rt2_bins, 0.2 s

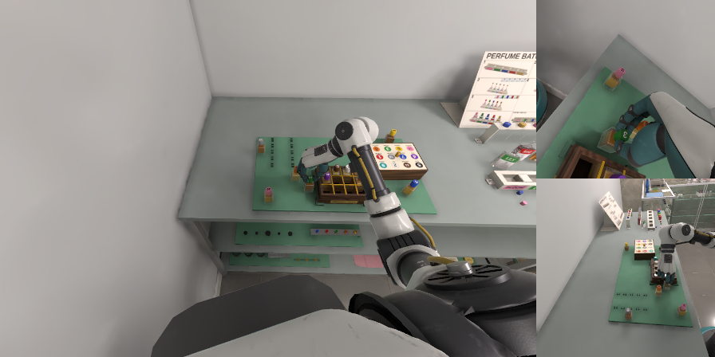R 451 -282 81, 0 0 -100, 37 93 0, 12, tips 15 32 124, 24 58 126, 7 59 125, -10 40 61, -21 40 55. Base. Camera 63 -25 673, 57 -16 -80, -28 -96 0

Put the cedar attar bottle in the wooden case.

0 128 127 147 128 128 128 255 128 128 128 128 128 128 128 128 128 128 128 127 128 128 127 128 128 128
